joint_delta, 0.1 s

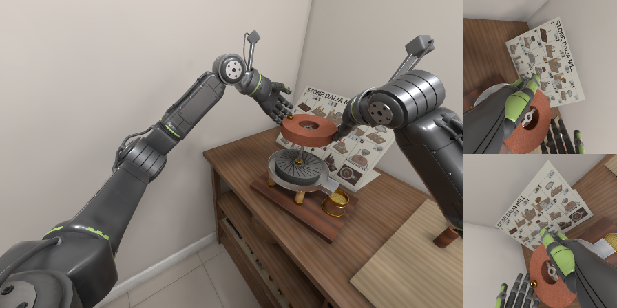R joints 78 10 -47 90 37 -81 149, 629 57 343, 52 84 -17, 60 -50 -62, 30, tips 56 104 74, 27 144 96, 4 154 102, -18 145 97, -40 123 85. L joints 78 34 -42 80 82 -69 107, 638 102 342, 16 -97 -16, -73 -22 64, 30, tips 55 -104 74, 27 -144 97, 5 -153 102, -18 -145 97, -40 -123 85. Torso joints 364. Base. Head 28 36. Camera 105 43 528, 72 38 -59, 47 -89 0

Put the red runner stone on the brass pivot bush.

R485490501498490537514499t500500501i500500500m500500499r499481516l504491509 L482491509502517524491499t500500500i500500500m500500500r500513513l504511511
